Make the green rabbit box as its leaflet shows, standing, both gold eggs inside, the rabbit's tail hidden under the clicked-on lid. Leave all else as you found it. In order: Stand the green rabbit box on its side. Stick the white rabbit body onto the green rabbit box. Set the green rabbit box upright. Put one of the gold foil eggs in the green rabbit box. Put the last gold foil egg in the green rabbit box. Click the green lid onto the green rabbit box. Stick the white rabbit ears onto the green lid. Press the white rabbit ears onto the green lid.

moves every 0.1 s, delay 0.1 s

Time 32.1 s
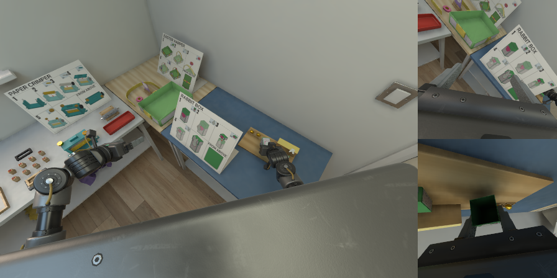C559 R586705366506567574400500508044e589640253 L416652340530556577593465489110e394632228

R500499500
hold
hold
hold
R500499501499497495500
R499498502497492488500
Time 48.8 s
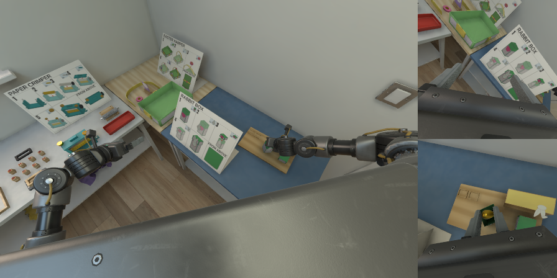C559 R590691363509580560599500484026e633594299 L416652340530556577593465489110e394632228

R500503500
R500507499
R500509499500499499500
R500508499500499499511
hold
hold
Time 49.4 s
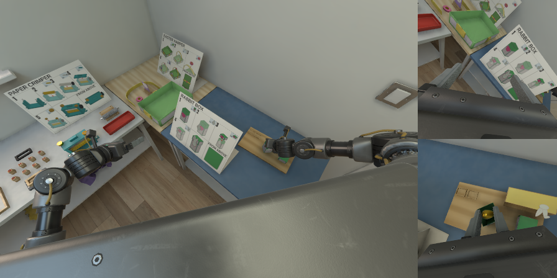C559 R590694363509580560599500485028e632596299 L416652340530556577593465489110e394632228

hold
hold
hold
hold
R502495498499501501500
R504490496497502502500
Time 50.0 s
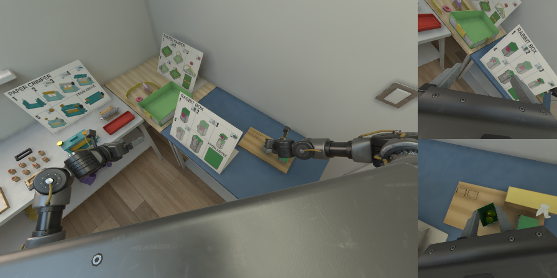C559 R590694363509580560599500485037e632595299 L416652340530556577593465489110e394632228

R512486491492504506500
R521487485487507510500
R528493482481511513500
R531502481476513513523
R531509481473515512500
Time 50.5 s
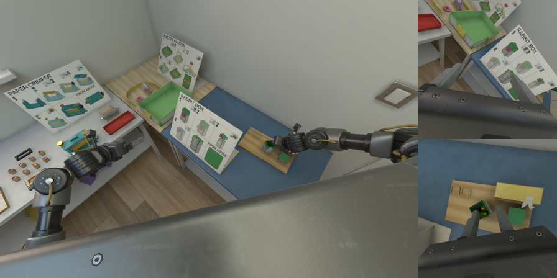C559 R599689357503591541595510472037e639585298 L416651340530556577593465489110e394632228

R527513482472516510500
R523516484472516508500
R519517487474514506500
R513514489479511504500
R507509493486507502500
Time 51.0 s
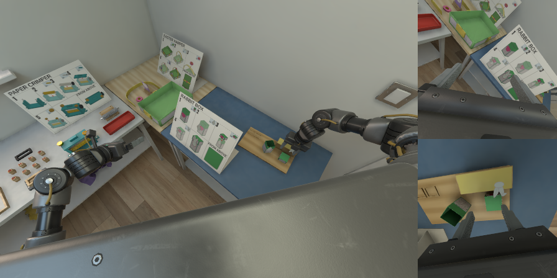C559 R612696349493600497583504445060e630589307 L416651340530556577593465489110e394632228

R503504496493503500500
hold
hold
R500500500500500500500
hold
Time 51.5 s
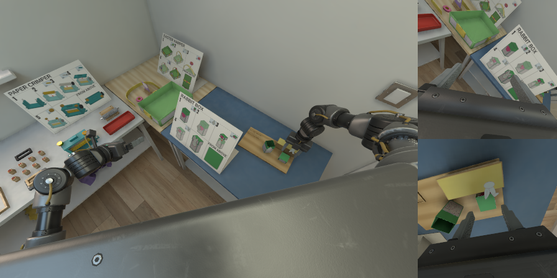C559 R613698348492599488581500441060e627590310 L416651340530556577593465489110e394632228

hold
R500500500
hold
hold
R500505500499501501500
R499512500498501502500
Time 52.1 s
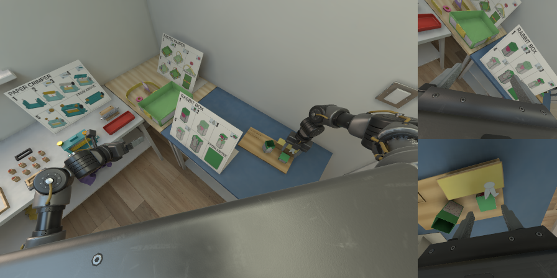C559 R613699348491599488580500441060e626591310 L416651340530556577593465489110e394632228

R498521499496501503500
R497527499495500504500
R496527499
R497523498499500501493
R499517497
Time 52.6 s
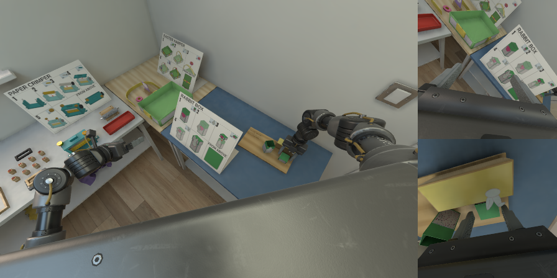C559 R612711347486597482580500440060e611601315 L416652340530556577593465489110e394632227

R499510498
hold
hold
hold
R500500500500500500493
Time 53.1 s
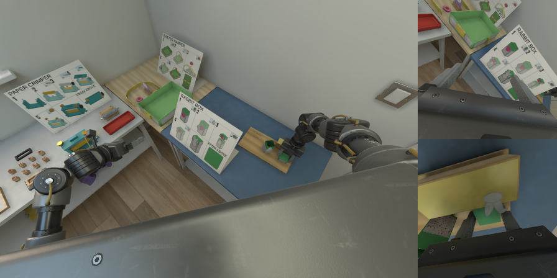C559 R612714346486597482580500440053e608603316 L416652340530556577593465489110e394632228

hold
R500500500500500500493
hold
hold
hold
R499496500500502499500
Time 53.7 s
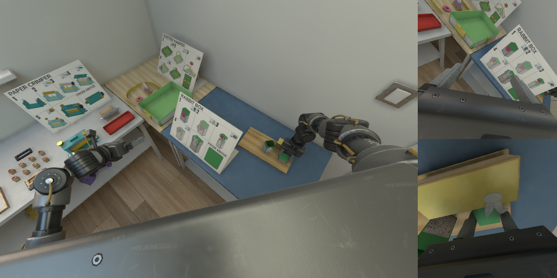C559 R612714346486597482580500440048e607603316 L416652340530556577593465489110e394632228

R498491500501505498500
R496482502503514496500
R493474504505524494500
R489469508507534493500
R486468510509541493500
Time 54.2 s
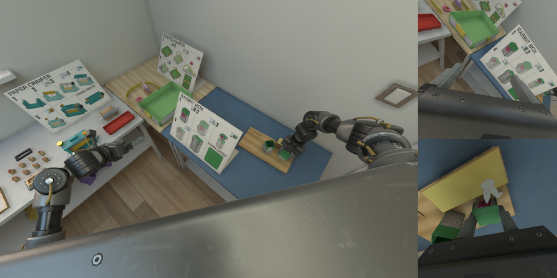C559 R609704348491599493556499417048e625596307 L416651340530556577593465489110e393632228

R484469512509545495500
R484472512508548498500
R485477513506549501500
R486480514505551503500
R485485514503551506500
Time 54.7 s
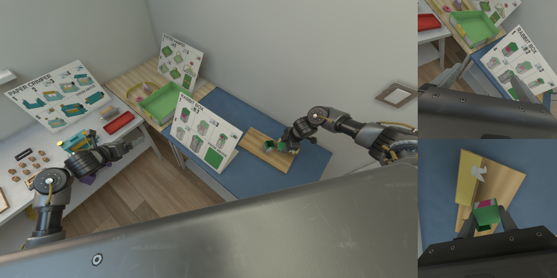C559 R601690355497599511474510404048e632594300 L416651340530556577593465489110e394632228

R485490513501550508500
R486495514498550510500
R486499514495550511500
R486504513493548511500
R487506512491544511500
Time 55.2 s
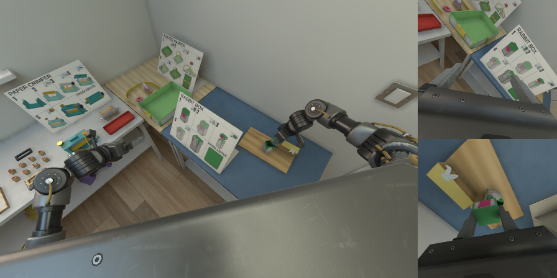C559 R594688362491599511408496460048e626600302 L416651340530556577593465489110e394632228

R490506508492533508500
R493505505494522505500
R497503502497510503500
R500500501499503501500
hold
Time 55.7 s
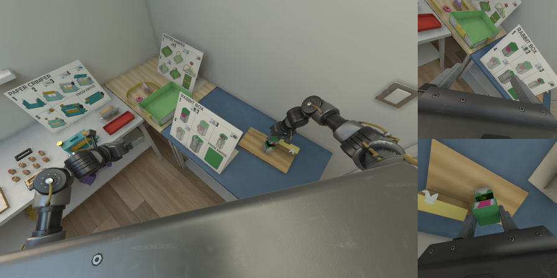C559 R591690364485599506401485495048e621603306 L416652340530556577593465489110e394632228

hold
R500500500500500500500
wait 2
R500504498499499500500
R501508497498499500500
R500510498498499500500
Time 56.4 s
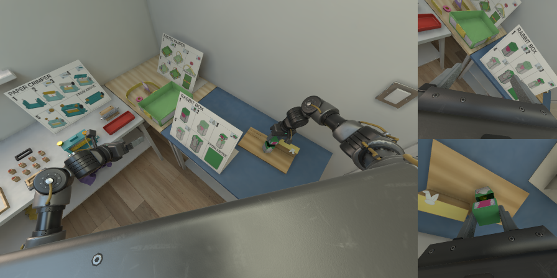C559 R591691364485599505401485494048e620603306 L416651340530556577593465489110e394632228

R500509499
R498507498
R497504496
R496502495501500499500
R497501495503500498500
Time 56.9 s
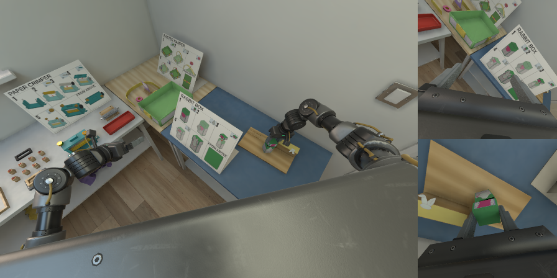C559 R590695362485599504401486494048e618605306 L416652340530556577593465489110e394632228

R498502497506500495500
R499504498509500492500
R498505499510500492500
R498506498509500493500
R499508499505500496500
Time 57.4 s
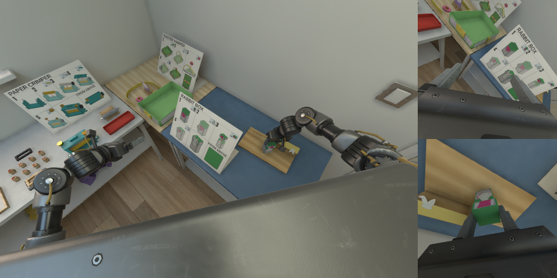C559 R589697361497598518400498493048e622607299 L416651340530556577593465489110e394632228

R501511500
R500510501
R500508500
R500506500
R500506499
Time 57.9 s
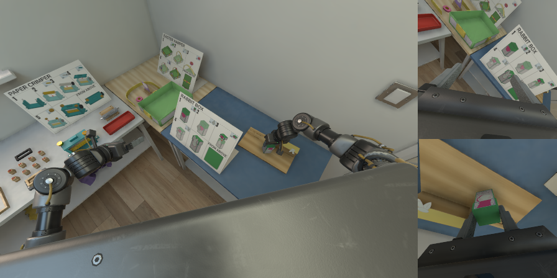C559 R590700362498598520400499493048e621609298 L416652340530556577593465489110e394632228

hold
hold
R500505499499500500500
hold
hold
R500503499
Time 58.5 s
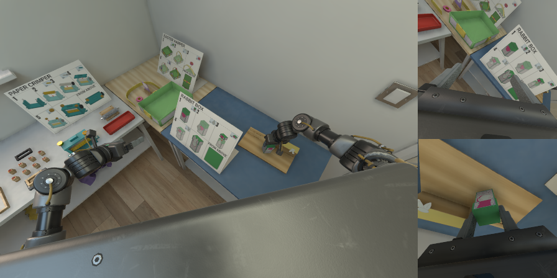C559 R590701362499598521400500493048e621609298 L416652340530556577593465489110e394632228

R500500499
R502494498499503500500
R506489497499509500500
R514487495500519500500e509494496
R520490492500529500500
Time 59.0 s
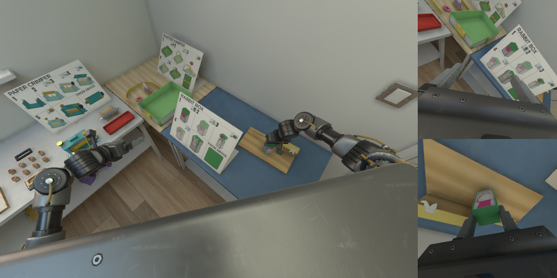C559 R592697360501598520400500507048e623608297 L416651340530556577593465489110e394632228

R526497492500536500500
R527503493500537500500
R522506495500529500500
R515505497500519500500
R507503499500509500500
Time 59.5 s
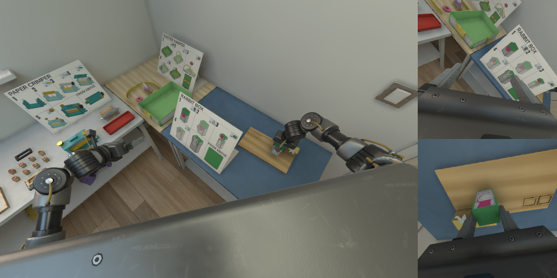C559 R603698357511598516418499557048e624609293 L416651340530556577593465489110e393632228

R502501500500503500500
hold
hold
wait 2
R501500501
R502502503
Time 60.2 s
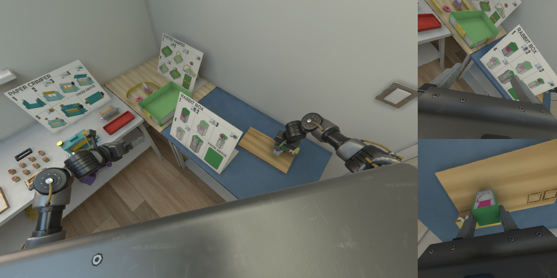C559 R604698357511598516419500559048e624610293 L416652340530556577593465489110e394632228

R502504505499500500500
R502505505
R502504503
R501503501
hold
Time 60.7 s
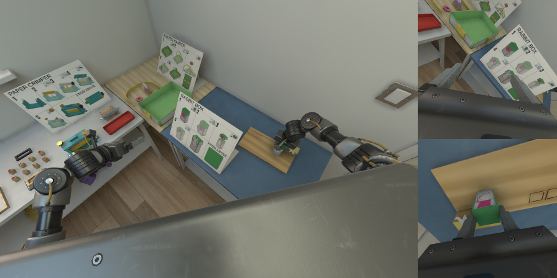C559 R605700359511598515419500559048e622610295 L416652340530556577593465489110e394632228

R500500500500500500516
hold
hold
hold
hold
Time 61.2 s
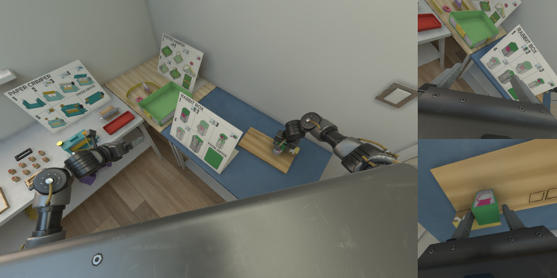C559 R605700359511598515419500559064e622610295 L416652340530556577593465489110e394632228

hold
R500494499
R499487498501501499500
R500481496504505498500
R502481494508511498500
R508488493515520497500
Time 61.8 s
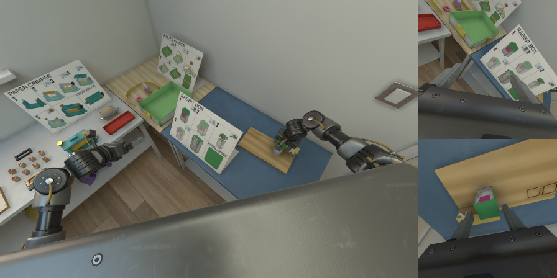C559 R605694358515597520424498565064e626609291 L416652340530556577593465489110e394632227

R511496493520527497500e516502467
R513501492524531498500e516502464
R514502492526531500460e515499467
R512503490527530503460e514495476
R512501489527528504460e510495485
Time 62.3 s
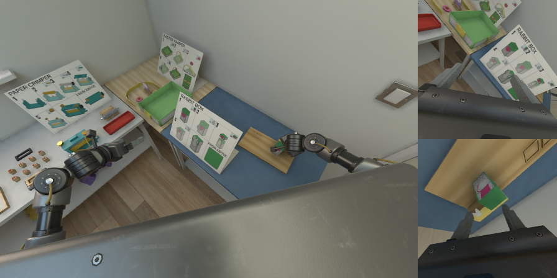C559 R611694354533583545466466588052e633609276 L416652340530556577593465489110e394632228

R511501488527526506466e504500491
R511501487527525507500e497506494
R511501486527524508500
R509502483529524511500
R508502480531523512500
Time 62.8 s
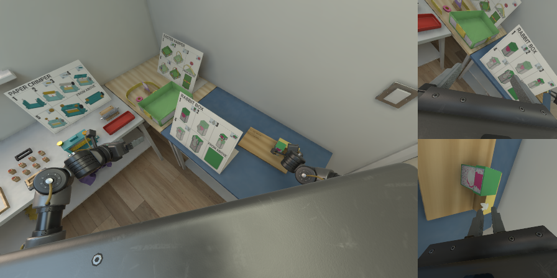C559 R617694347546564562511427567018e631613271 L416651340530556577593465489110e394632228

R506501482526518510500
R504501487517512506500
R502501494509506503500
hold
hold
